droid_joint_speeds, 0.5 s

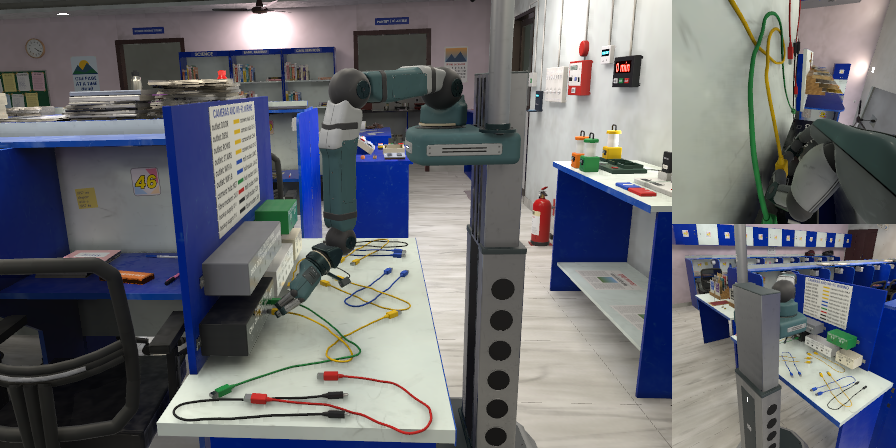R joints -46 83 97 -61 -59, 473 394 41, 75 3 -66, 2 100 7, 4, tips 19 33 107, 18 58 108, 6 46 62. Torso joints 849. Base. Camera 236 1567 546, 8 -97 -24, -100 -7 -3

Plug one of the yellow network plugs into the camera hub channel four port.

[0.01, 0.00, -0.02, 0.03, 0.00, 1.00, -0.001, 0.009, -0.006, 0.001, -0.009, -0.006, 0.000, -0.002, 0.002, 0.000, 0.000, 0.000, 0.002]
